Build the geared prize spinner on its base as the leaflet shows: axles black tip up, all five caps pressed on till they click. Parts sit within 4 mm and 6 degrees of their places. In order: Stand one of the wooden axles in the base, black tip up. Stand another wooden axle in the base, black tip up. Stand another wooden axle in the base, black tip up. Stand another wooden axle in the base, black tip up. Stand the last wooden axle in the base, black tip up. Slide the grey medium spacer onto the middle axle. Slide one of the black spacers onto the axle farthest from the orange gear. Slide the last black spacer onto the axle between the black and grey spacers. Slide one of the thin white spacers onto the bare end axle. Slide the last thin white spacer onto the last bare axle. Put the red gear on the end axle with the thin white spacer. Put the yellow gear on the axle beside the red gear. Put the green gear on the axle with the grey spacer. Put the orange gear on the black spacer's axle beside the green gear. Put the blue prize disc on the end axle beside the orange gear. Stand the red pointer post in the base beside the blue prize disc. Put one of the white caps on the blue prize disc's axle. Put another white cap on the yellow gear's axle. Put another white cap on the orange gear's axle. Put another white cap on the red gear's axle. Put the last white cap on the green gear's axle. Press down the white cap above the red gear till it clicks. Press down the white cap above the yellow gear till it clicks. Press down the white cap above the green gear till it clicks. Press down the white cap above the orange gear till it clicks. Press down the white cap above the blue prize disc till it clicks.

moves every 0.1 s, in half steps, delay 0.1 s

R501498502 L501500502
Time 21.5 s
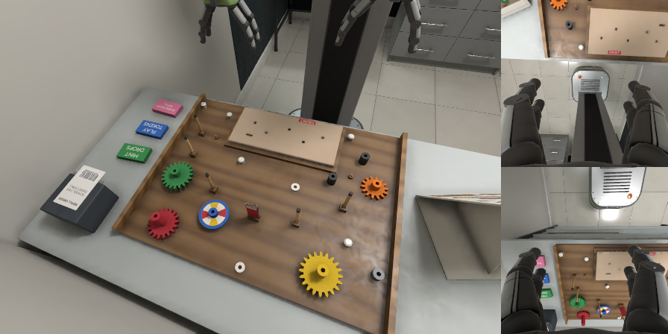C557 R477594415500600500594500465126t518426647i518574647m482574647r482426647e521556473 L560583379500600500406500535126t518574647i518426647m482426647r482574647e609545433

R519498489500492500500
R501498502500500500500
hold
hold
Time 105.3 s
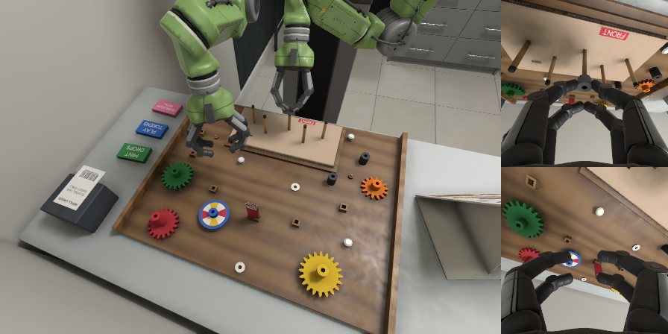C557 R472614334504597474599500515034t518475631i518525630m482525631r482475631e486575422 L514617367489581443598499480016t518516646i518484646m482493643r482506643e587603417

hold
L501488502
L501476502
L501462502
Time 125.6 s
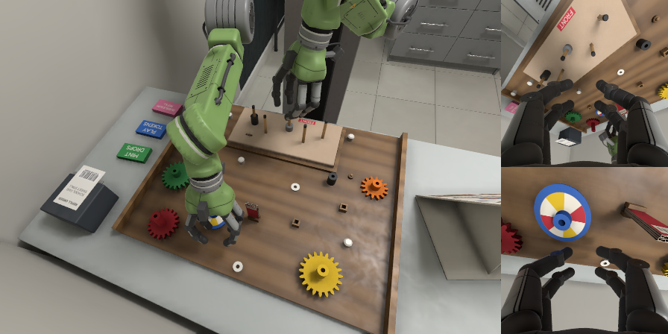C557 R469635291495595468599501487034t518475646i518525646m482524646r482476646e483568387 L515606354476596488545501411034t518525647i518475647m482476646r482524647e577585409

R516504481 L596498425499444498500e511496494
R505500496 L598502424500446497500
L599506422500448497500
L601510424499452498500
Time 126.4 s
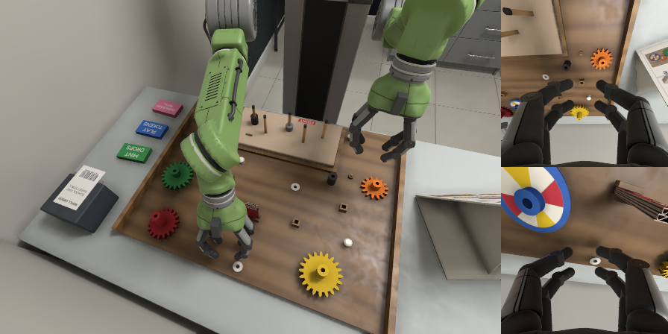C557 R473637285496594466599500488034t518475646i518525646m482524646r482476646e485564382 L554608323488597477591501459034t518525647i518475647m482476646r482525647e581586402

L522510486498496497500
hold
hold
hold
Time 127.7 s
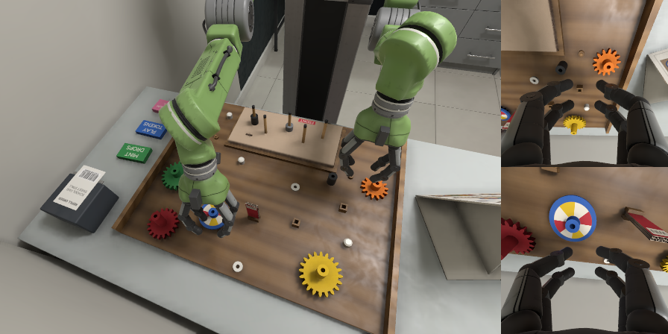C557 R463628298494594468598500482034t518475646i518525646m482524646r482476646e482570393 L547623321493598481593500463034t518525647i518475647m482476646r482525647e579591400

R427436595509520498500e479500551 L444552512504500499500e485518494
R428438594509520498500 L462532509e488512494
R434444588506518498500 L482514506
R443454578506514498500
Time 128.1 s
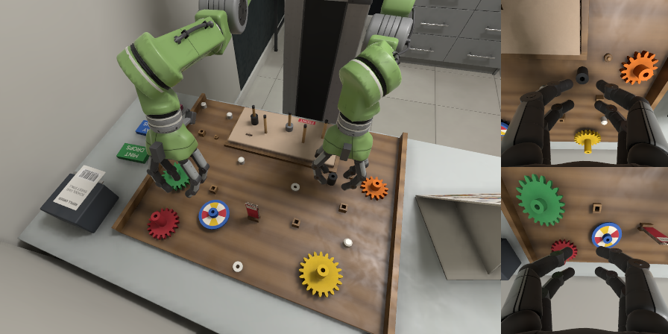C557 R449615317491596473595500469034t518475646i518525646m482524646r482476646e478572405 L537633323494598484593499463034t518525647i518475647m482476646r482525647e575594398

R457472560504508499500
R472486539
R484496519503502500500
hold
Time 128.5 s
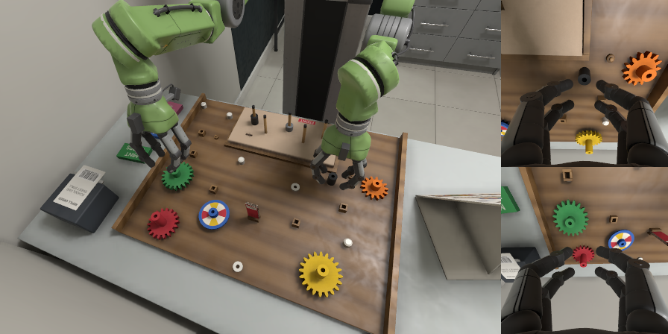C557 R440610328490596475593500464034t518475646i518525646m482524646r482476646e476571412 L537633323494598483593500463034t518525647i518475647m482476646r482525647e575595398

hold
hold
R502498503 L501498502
hold
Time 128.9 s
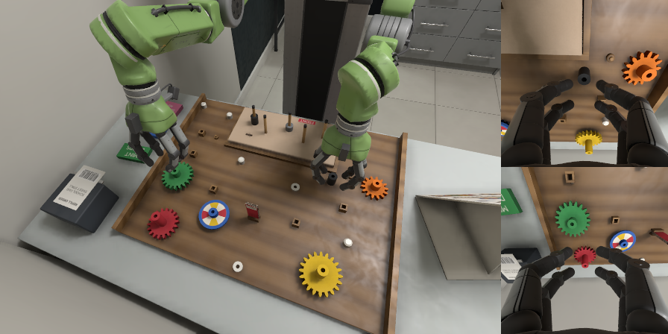C557 R440610328490597476593500463034t518475646i518525646m482524646r482476646e476571412 L537633323494598483593500463034t518525647i518475647m482476646r482525647e575595398

hold
hold
L500516503
L500532503
L500532503
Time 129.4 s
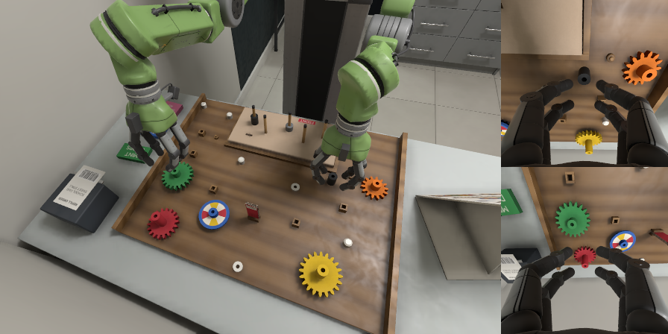C557 R440610328490597476593500463034t518475646i518525646m482524646r482476646e476571412 L537634323494598483593500463034t518525647i518475647m482476646r482525647e575595399

L500518503
L500508503
hold
hold
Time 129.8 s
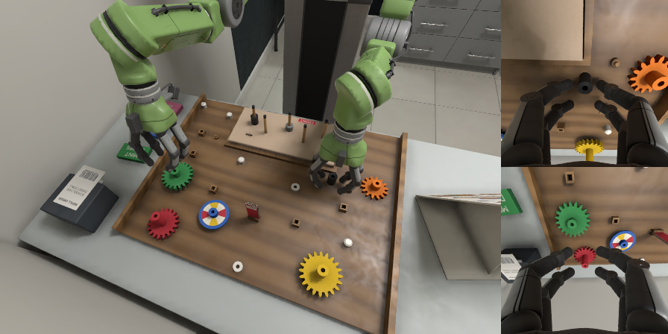C557 R440610328490597476593500463034t518475646i518525646m482524646r482476646e476571412 L536639323494598483593500463034t518525647i518475647m482476646r482525647e576597400

hold
Lt500494500i500506500m500505500r500494500
Lt500489500i500511500m500510500r500489500
Lt500497499i500505499m500504499r500495499
Lt500499500i500502500m500501500r500499500
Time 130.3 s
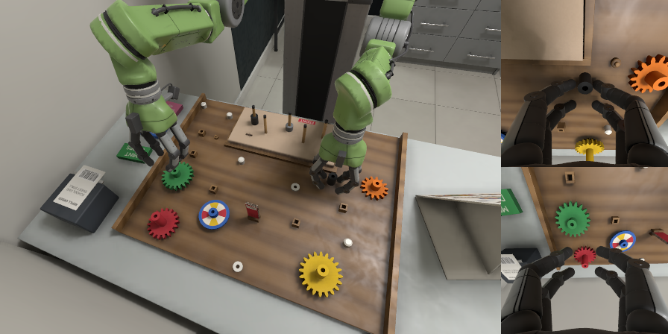C557 R440610328490597476593500463034t518475646i518525646m482524646r482476646e476571412 L536639323494598483593500463020t518517647i518481647m482481646r482518647e576597400

Lt500499500i500501500m500503501r500497500
Lt500496499i500505499m500503500r500496499
Lt500493498i500510497m500508497r500491497
Lt500490497i500515495m500512495r500487495
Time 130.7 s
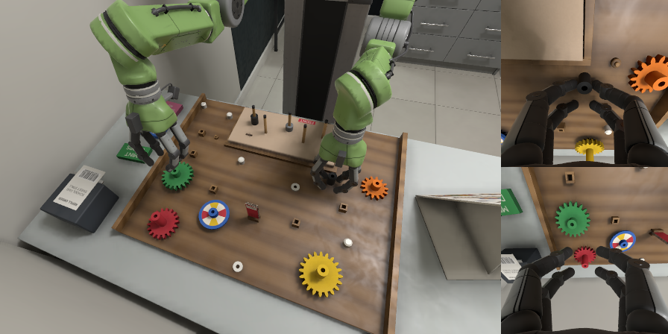C557 R440610328490597476593500463034t518475646i518525646m482524646r482476646e476571412 L536639323494598483593500463018t518517646i518483647m482484646r482515646e576597400

Lt500491497
Lt500491497m500507498
hold
hold
L498476507
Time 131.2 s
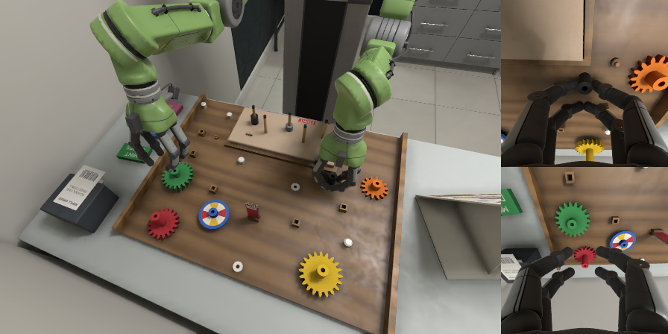C557 R440610328490597476593500463034t518475646i518525646m482524646r482476646e476571412 L536639323494598483593500463016t518516646i518484646m482493643r482506643e576597400

L488454517
L461436542500498500500
L435432569500496500500
L416430588500494500500
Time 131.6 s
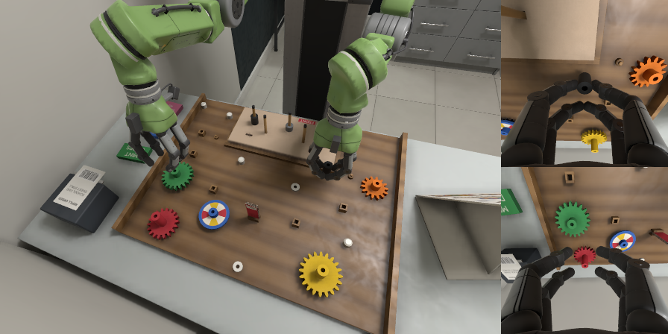C557 R440610328490597476593500463034t518475646i518525646m482524646r482476646e476571412 L531630329494598483593500464016t518516646i518484646m482493643r482506643e575595400

L410432596503494500500
L408436597503492500500
L408440597501492502500
L412448592500494500500
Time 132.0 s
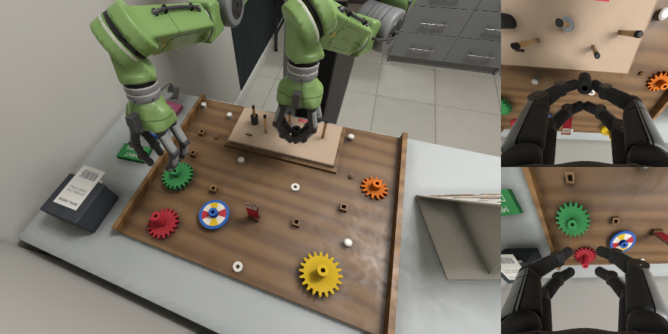C557 R440610328490597476593500463034t518475646i518525646m482524646r482476646e476571412 L513616348495598483595499469016t518516646i518484646m482493643r482506643e570590403

L423456583
L443474563501498502500
L463490543
L483498520
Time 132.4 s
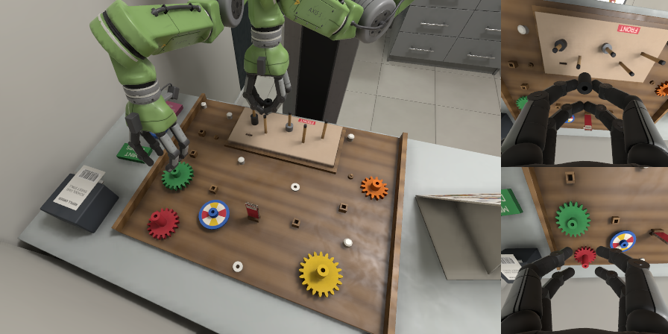C557 R440610328490597476593500463034t518475646i518525646m482524646r482476646e476571412 L498609363495598482596499472016t518516646i518484646m482493643r482506643e563583405

Le510456507
hold
Le515458506
hold
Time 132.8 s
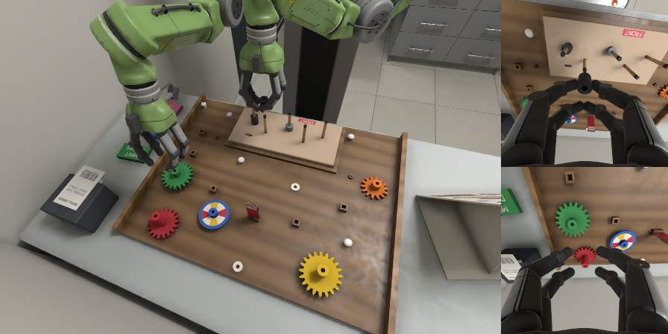C557 R440610328490597476593500463034t518475646i518525646m482524646r482476646e476571412 L497609364495598483596500472016t518516646i518484646m482493643r482506643e561583405

Le515456506
Le515456506
L501498502
hold
Le513456508
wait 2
L502514503
L502528503e503514500
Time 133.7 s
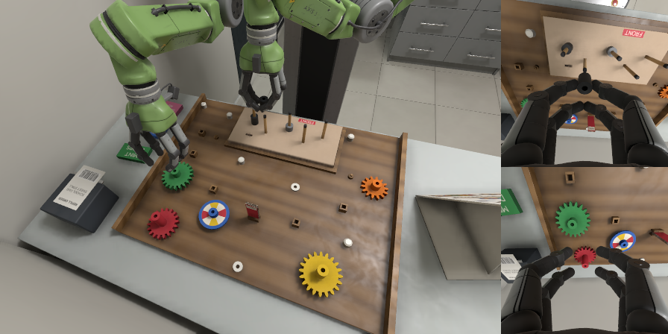C557 R440610328490597476593500463034t518475646i518525646m482524646r482476646e476571412 L497609364495598483596500471016t518516646i518484646m482493643r482506643e561583405

L502532503e507510502
L501524502500500500500
L504520502
L503514500
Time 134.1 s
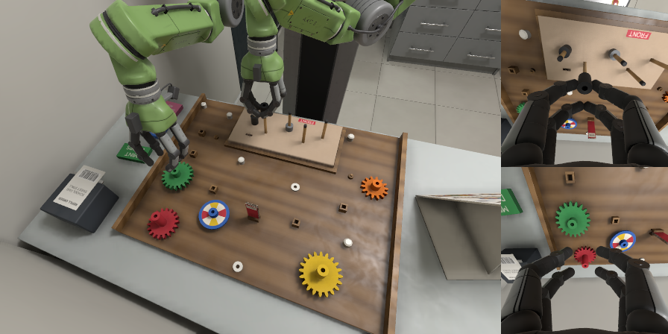C557 R440610328490597476593500463034t518475646i518525646m482524646r482476646e476570412 L497615364495598483596500471016t518516646i518484646m482493643r482506643e563586406

L501508502
hold
hold
hold
L503516500
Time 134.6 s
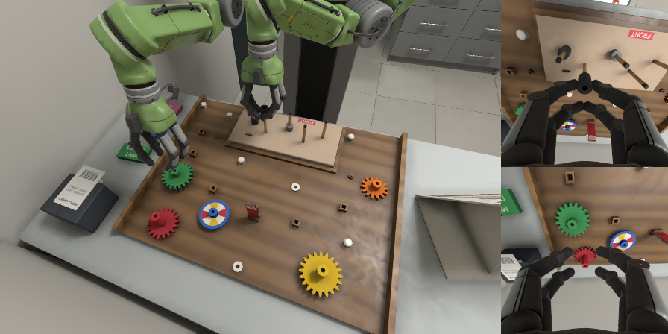C557 R440610328490597476593500463034t518475646i518525646m482524646r482476646e476571412 L497617365495598483596500471016t518516646i518484646m482493643r482506643e563587406

L503536500
L501552502
L501558502e511524504
L502554503
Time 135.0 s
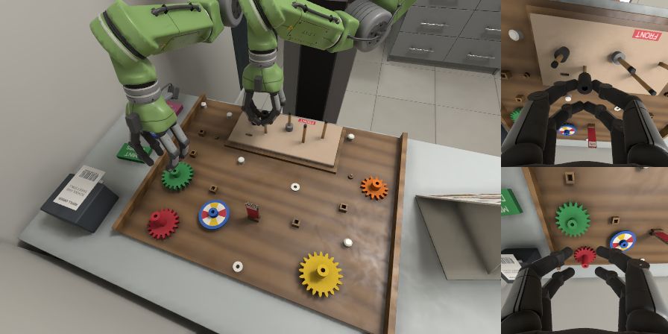C557 R440610328490597476593500463034t518475646i518525646m482524646r482476646e476571412 L497623364495598483596500472016t518516646i518484646m482493643r482506643e564591406

L504542502
L501526502
L501514502
L501506502
